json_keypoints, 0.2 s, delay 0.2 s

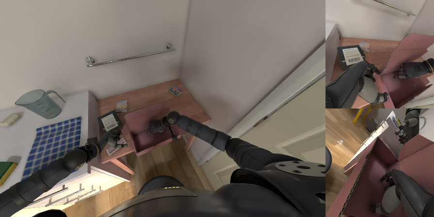R 451 -20 16, 25 1 -97, -4 100 0, 48, tips 13 4 124, 14 92 125, 6 44 75, -10 40 66, -21 39 60. L 387 153 121, 1 -76 -65, -98 -13 13, 38, tips 15 -11 124, 14 -86 125, 6 -44 75, -10 -41 66, -21 -39 59. Base. Head -10 52. Camera 120 -12 692, 61 -11 -79, -17 -98 0
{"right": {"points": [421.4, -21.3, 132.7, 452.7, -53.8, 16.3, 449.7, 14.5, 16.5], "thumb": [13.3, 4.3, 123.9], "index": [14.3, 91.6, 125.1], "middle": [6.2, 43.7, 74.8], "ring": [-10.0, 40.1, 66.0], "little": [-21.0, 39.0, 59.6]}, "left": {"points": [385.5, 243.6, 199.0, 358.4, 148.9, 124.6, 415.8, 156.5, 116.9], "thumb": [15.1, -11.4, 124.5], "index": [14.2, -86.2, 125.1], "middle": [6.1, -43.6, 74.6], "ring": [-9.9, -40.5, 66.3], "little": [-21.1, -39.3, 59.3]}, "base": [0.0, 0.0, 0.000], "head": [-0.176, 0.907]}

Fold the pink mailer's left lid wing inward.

{"right": {"points": [425.6, -25.3, 118.1, 455.8, -50.9, 1.7, 453.3, 2.4, 1.6], "thumb": [13.7, 13.9, 125.1], "index": [16.2, 82.3, 126.2], "middle": [6.2, 44.0, 74.9], "ring": [-10.0, 40.0, 66.1], "little": [-21.3, 38.9, 59.5]}, "left": {"points": [361.8, 190.3, 201.2, 364.5, 102.1, 115.3, 416.7, 119.0, 117.2], "thumb": [15.2, -11.5, 124.5], "index": [15.6, -79.6, 125.1], "middle": [6.1, -43.9, 75.2], "little": [-20.7, -39.3, 59.5]}, "base": [-0.1, 0.0, 0.000]}
